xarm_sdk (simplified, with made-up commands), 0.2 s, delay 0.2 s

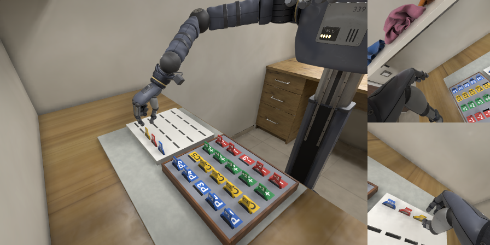R 655 -342 961, 5 0 -100, 98 -18 5, 9, tips 15 30 124, 15 64 125, 6 44 74, -10 40 66, -21 39 59. L 580 81 1329, 0 0 -100, -100 0 0, 96, tips 15 12 123, 21 -106 124, 4 -106 125, -13 -107 122, -28 -104 102. Base. Camera 917 211 1325, -52 -67 -53, -78 63 -3
right.set_servo_cartesian([655.4, -341.9, 960.9, 177.1, -0.3, 79.6])
right.set_gripper_position(78)
right.move_thumb(14.9, 29.9, 124.5)
right.move_index(15.1, 63.9, 125.2)
right.move_middle(5.9, 43.5, 73.9)
right.move_ring(-9.8, 40.3, 65.8)
right.move_little(-21.4, 38.8, 59.3)
left.set_servo_cartesian([580.2, 81.2, 1328.6, 179.9, 0.0, -90.0])
left.set_gripper_position(850)
left.move_thumb(15.0, 12.0, 123.1)
left.move_index(21.1, -105.6, 124.2)
left.move_middle(4.0, -106.2, 125.3)
left.move_ring(-12.6, -106.9, 121.5)
left.move_little(-28.1, -104.4, 102.2)
base.move(0.0, 0.0, 0.0)

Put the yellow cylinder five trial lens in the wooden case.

right.set_servo_cartesian([658.7, -347.6, 948.4, 176.8, -0.2, 79.5])
right.set_gripper_position(73)
right.move_index(14.9, 63.6, 125.1)
right.move_middle(5.7, 43.8, 74.1)
right.move_ring(-9.8, 40.3, 65.5)
right.move_little(-21.1, 38.7, 58.6)
left.set_servo_cartesian([580.2, 81.6, 1328.4, 179.9, 0.0, -90.0])
base.move(-0.2, 0.0, 0.0)
